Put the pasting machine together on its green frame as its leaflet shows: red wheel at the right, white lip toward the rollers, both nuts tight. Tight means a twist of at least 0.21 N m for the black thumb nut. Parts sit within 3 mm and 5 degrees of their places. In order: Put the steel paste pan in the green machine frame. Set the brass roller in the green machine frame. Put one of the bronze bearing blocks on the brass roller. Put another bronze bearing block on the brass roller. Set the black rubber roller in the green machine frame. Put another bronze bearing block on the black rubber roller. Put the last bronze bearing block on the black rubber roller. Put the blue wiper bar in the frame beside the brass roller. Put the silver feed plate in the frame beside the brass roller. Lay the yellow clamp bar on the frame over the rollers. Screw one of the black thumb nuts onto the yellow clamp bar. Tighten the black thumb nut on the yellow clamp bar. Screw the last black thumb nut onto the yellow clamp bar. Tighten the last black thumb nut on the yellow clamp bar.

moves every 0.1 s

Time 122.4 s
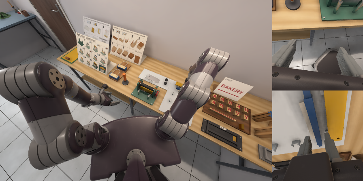C560 R621676355524596486550500586032e583568326 L462656327543579544572499430094e443545282

R502514497
R502510497
R502507498
R501506498
R501505498
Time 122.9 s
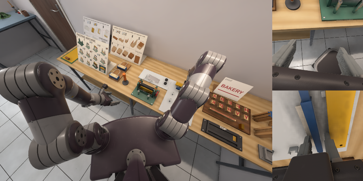C560 R622682355524596486550500586032e584572328 L462656327543579544572499430094e443545282

hold
hold
hold
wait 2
R499498498
hold
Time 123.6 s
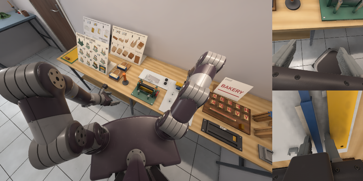C560 R622683354524596486550500586032e585573328 L462656327543579544572499430094e443545282

R499498499
hold
hold
R499499499500500500468
hold
hold
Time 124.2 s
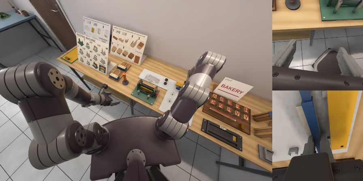C560 R622683354524596486550500586015e585572328 L462656327543579544572499430094e443545282

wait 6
R498492499
R495481499
R485470501501500501500
R471464503501500502500
R459463504501500504500
